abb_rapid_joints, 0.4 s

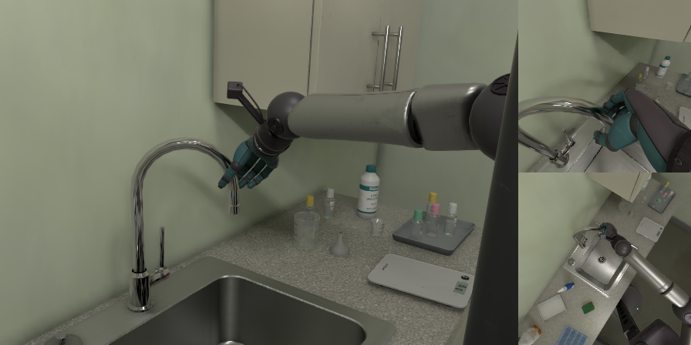R joints -64 79 61 37 -83 35 82, 164 837 1190, -40 46 -79, 75 66 0, 32, tips 15 23 125, 21 70 126, 4 71 125, -13 71 121, -28 72 109. Torso joints 910. Camera -319 47 1477, 55 78 -28, 82 -57 4
MoveAbsJ [-64.3,78.7,61.0,37.4,-82.6,34.5,81.7], vmax, fine, tool0;
g_MoveTo 32.5;
Set_thumb [15.0,23.2,124.5];
Set_index [21.2,70.2,125.6];
Set_middle [3.7,71.1,125.4];
Set_ring [-13.0,71.0,121.5];
Set_little [-27.9,72.4,109.2];
Set_torso [910.0];

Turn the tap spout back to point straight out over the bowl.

MoveAbsJ [-67.1,66.0,48.1,59.6,-94.8,45.0,120.9], vmax, fine, tool0;
g_MoveTo 32.4;
Set_thumb [15.1,23.1,124.5];
Set_index [21.2,70.0,125.5];
Set_middle [3.6,69.9,125.6];
Set_little [-27.8,72.6,109.2];
